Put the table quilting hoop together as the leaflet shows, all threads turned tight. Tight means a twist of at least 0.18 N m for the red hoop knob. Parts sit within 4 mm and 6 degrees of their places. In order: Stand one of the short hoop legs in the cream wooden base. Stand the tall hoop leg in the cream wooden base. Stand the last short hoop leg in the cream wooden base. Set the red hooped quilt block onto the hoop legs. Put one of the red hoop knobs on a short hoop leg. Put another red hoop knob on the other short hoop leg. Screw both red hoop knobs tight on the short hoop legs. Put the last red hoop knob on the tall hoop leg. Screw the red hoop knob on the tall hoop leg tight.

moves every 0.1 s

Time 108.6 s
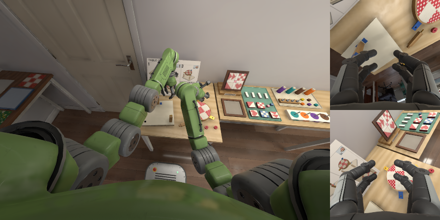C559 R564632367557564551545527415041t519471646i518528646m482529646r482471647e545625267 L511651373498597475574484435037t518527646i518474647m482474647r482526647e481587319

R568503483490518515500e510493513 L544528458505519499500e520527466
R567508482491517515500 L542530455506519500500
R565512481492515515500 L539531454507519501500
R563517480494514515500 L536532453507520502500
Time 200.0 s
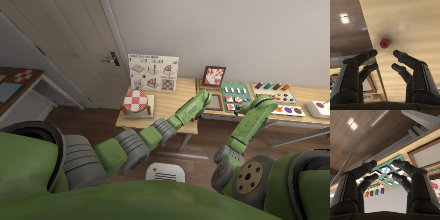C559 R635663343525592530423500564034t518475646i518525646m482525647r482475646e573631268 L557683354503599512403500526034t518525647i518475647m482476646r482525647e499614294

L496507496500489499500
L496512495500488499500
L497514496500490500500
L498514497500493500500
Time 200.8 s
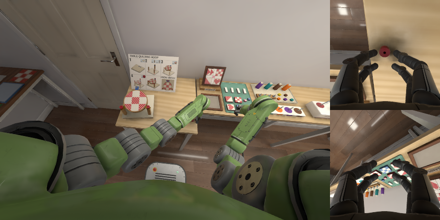C559 R635663343525592530423500564034t518475646i518525646m482525647r482475646e573631268 L556692352501599512400500508034t518525647i518475647m482476646r482525647e499615293

hold
hold
hold
L498500499t500494500i500506500m500505501r500495500
Lt500490500i500510500m500509501
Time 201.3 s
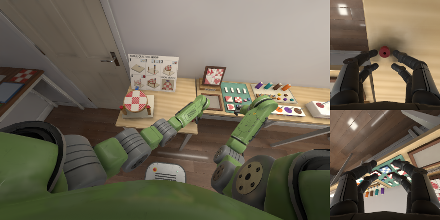C559 R635663344525592530423500564034t518475646i518525646m482525647r482475646e573631268 L556692352501599512400500508029t518523647i518477647m482477647r482523647e499615293

L498501499t500495500i500505500m500504500r500495500
Lt500494500i500505500m500506500r500495500
L499501498t500500499i500500499r500495500
Lt500492497i500511496m500510496r500491497
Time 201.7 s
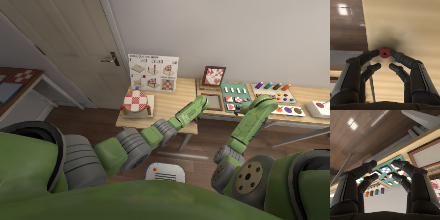C559 R635663344525592530423500564034t518475646i518525646m482525647r482475646e573631268 L556693352501599512400500508022t518519647i518480647m482484647r482517647e499615294

L499497499t500479490i500531485m500529485r500472486
L499492499t500468482i500545472m500541472r500460473
L499483499t500468481i500545471m500533476
L496476499500498500500t500469483i500542474m500528481r500472481
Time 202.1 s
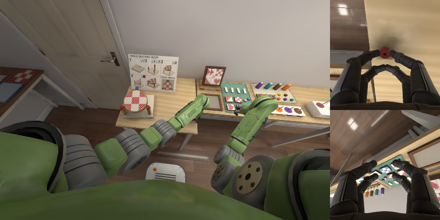C559 R635663343525592530423500564034t518475646i518525646m482525647r482475646e573631268 L556688352501599512400500508018t518516646i518482646m482497641r482506641e498615293

L486470504501490500500t500471485i500541476m500525484r500474484
L472469509502481500500i500540476
L457470515502475500500t500472486i500540477
L447471520502473500500m500524485r500475485
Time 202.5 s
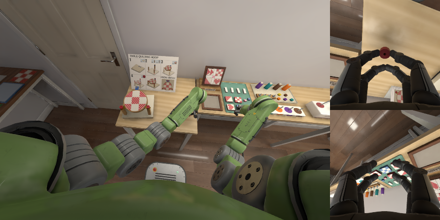C559 R635663344525592530423500564034t518475646i518525646m482525647r482475646e573631268 L543676357498599514402501481018t518516646i518482646m482496641r482506642e492619292

L442474522501473500500t500473486i500539478r500476485
L441475523501474500500t500473487i500538479m500523486r500476486
L440477523501474501500t500474487m500522486r500477486
L440477523501475500500i500537480m500522487r500477487
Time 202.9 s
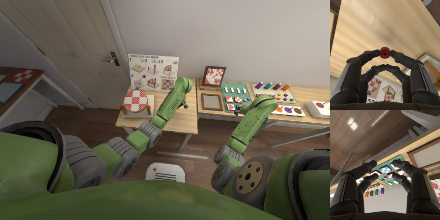C559 R635663343525592530423500564034t518475646i518525646m482525647r482475646e573631268 L520666366494599515416503446018t518517646i518482646m482496641r482506642e483621293

L440478523500475500500t500474488m500521487r500478487
L438478524500474500500
L439479524500474500500t500475488i500536481
L439480524500474500500i500535482m500520488r500479488
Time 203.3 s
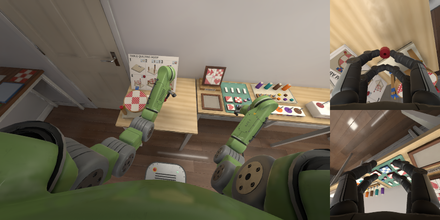C559 R635663343525592530423500564034t518475646i518525646m482525647r482475646e573631268 L495657376490599512440504420018t518517646i518482646m482496641r482506642e474619299

L440479524500474499500t500476489i500534483m500519489r500481489
L440480523500473499500t500477490i500533484m500518490r500482490
L440480524500472499500t500478490i500532484m500517490
L439481524499471499500m500516491r500483491
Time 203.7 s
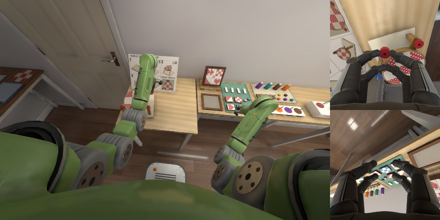C559 R635663343525592530423500564034t518475646i518525646m482525647r482475646e573631268 L470649386489599507476504403018t518517646i518482646m482496642r482506642e465613308

L439482524498470499500t500479491i500530486m500515492r500484492
L440483524498468500500t500480491i500529486m500514492r500485492
L447487521499469500500i500529487m500514493r500486493
L458492516499473500500t500481492i500528487m500513493
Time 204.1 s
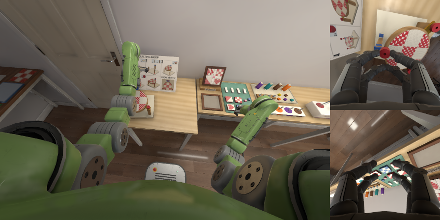C559 R635663343525592530423500564034t518475646i518525646m482525647r482475646e573631268 L447644395488599499520501402019t518517646i518482646m482496642r482507642e455602320

L471497510499479500500r500487493
L483500506500485500500
L492503502500492500500t500482492i500527488m500512494r500487494
R500499499 L497503500i500526488r500488494
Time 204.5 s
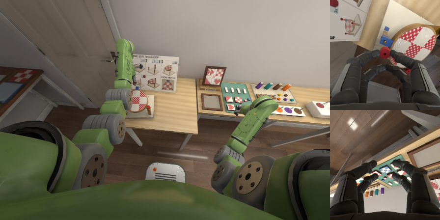C559 R635663343525592530423500564034t518475646i518525646m482525647r482475646e573631268 L441644398489599495539499408019t518517646i518482646m482496642r482507642e451597325

Lm500511494
L499500498t500482493i500526489
hold
hold
